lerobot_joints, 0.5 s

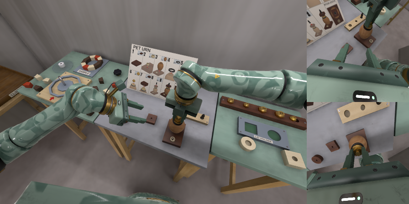R joints 86 21 -95 103 -133 101 69, 425 -50 117, 0 0 -100, -31 -95 0, 22. L joints 26 45 -36 126 -132 69 -41, 408 96 138, 26 -72 -64, -94 -34 0, 53. Torso joints 334. Base. Head 8 52. Camera 141 11 571, 60 9 -79, 14 -99 0
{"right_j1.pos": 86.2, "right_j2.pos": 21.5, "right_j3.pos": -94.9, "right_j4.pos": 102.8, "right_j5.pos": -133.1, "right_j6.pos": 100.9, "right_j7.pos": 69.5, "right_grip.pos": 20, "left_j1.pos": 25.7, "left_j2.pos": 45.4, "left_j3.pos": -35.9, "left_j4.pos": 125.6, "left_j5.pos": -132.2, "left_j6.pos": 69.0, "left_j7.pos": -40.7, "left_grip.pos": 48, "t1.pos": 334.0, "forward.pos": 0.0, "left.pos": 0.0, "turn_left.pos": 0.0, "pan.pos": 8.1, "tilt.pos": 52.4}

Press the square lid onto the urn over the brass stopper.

{"right_j1.pos": 77.1, "right_j2.pos": 21.5, "right_j3.pos": -85.3, "right_j4.pos": 102.1, "right_j5.pos": -144.4, "right_j6.pos": 111.4, "right_j7.pos": 126.2, "right_grip.pos": 0, "left_j1.pos": 25.8, "left_j2.pos": 45.3, "left_j3.pos": -35.9, "left_j4.pos": 125.5, "left_j5.pos": -132.2, "left_j6.pos": 69.0, "left_j7.pos": -40.7, "left_grip.pos": 48, "t1.pos": 333.6, "forward.pos": 0.0, "left.pos": -0.1, "turn_left.pos": 0.0, "pan.pos": 8.1, "tilt.pos": 52.4}
